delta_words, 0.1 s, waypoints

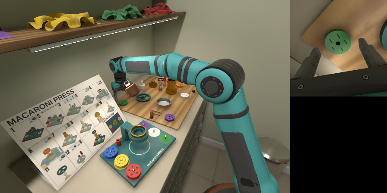R -162 506 809, 0 100 0, 87 0 49, 76. Camera 559, -2 52 85, 100 4 0

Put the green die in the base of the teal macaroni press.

R down 4 tipaway 0
